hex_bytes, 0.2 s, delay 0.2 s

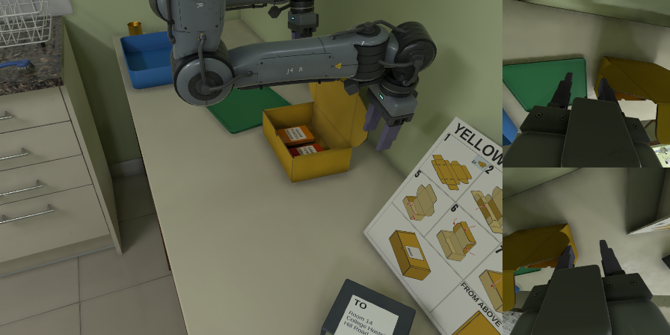R 263 481 701, -5 98 17, 28 17 -94, 50. L 142 481 1112, 5 98 -17, 28 -17 -95, 50. Base. Camera 1461, -1 63 78, 100 1 0

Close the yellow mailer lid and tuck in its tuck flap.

7517E380580080080078975C820806800800800779800800800
